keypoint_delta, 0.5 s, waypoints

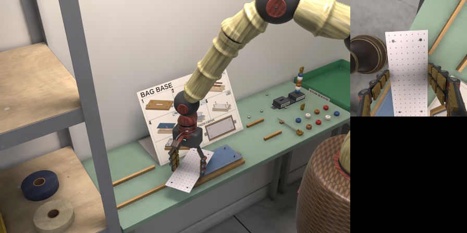R 14 901 980, 0 100 -1, -90 1 45, 91. Base. Camera 975, -2 57 82, 100 4 0

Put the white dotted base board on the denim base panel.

R545505550473500472527500528 B500499501
